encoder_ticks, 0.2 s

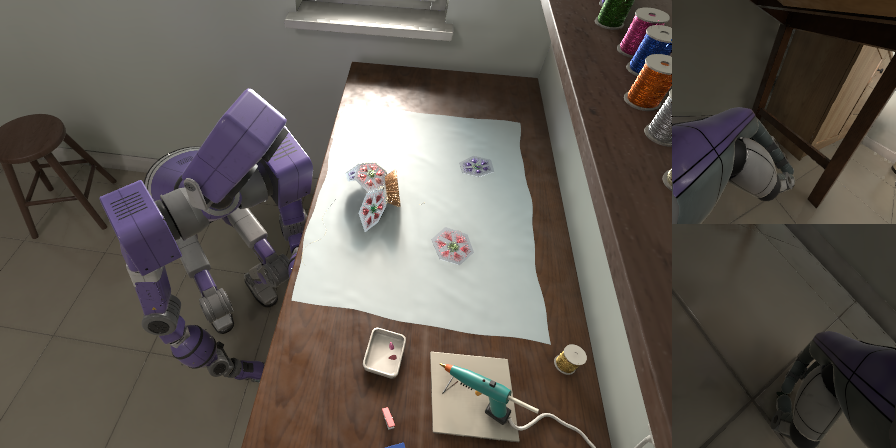R joints 49 16 -60 38 -31 14 30, 315 -95 3, 6 -3 -100, 42 91 0, 0, tips 18 36 106, 19 55 108, 7 44 64, -10 42 58. L joints 35 8 -18 106 21 -22 44, 561 7 366, 34 -77 -53, -94 -32 -14, 0, tips 14 -42 123, 18 -53 125, 6 -44 68, -10 -41 60. Torso joints 6. Camera 956 -173 1590, -52 36 -78, 57 82 -1
2610,2225,1370,2482,1693,2205,2392,0,18,36,106,19,55,108,7,44,64,-10,42,58,2449,2143,1839,3249,2292,1794,2549,0,14,-42,123,18,-53,125,6,-44,68,-10,-41,60,6

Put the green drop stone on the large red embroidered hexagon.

2612,2270,1326,2557,1696,2168,2438,0,18,40,104,20,52,106,7,44,64,-10,41,58,2449,2143,1839,3249,2292,1794,2549,0,15,-45,122,18,-49,124,6,-44,68,-10,-41,60,6
